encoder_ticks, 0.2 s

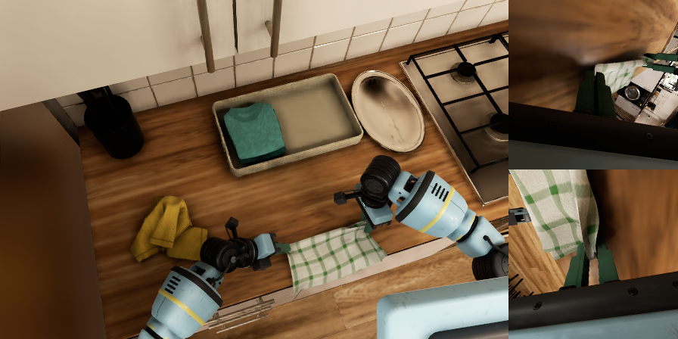R joints 126 -8 -94 45 107 -103 -51, 549 38 936, -26 -7 -96, 93 25 -27, 12. L joints 118 76 -93 111 -53 50 -145, 492 260 932, 21 -74 -64, 18 -61 77, 2. Torso joints 364. Base. Camera 248 348 1944, 42 -1 -91, -2 -100 1
3483,1953,983,2556,3268,871,1467,12,3393,2911,990,3312,1448,2616,398,2,364,0,0,2048

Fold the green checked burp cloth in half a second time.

3483,1943,983,2530,3265,866,1452,27,3394,2913,990,3313,1445,2617,401,0,364,0,0,2048
